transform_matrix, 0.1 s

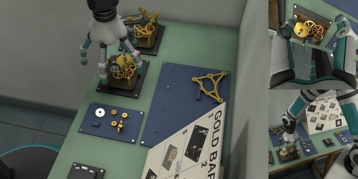R 504 2 100, 0 0 -100, -91 -41 0, 147, tips 0 -83 148, 89 -29 145, 47 65 149, -47 65 149, -89 -29 145. Base. Camera 421 -609 711, 14 61 -78, 95 -30 -6
matrix: 0.411 -0.912 -0.004 0.504 -0.912 -0.411 -0.002 0.002 0.000 0.005 -1.000 0.100; gripper: 0.147; thumb: 0.000 -0.083 0.148; index: 0.089 -0.029 0.145; middle: 0.047 0.065 0.149; ring: -0.047 0.065 0.149; little: -0.089 -0.029 0.145
base: 0.000 0.000 0.000

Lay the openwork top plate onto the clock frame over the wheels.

gripper: 0.158; thumb: 0.000 -0.090 0.147; index: 0.086 -0.028 0.146; middle: 0.053 0.073 0.147; ring: -0.053 0.073 0.146; little: -0.086 -0.028 0.147
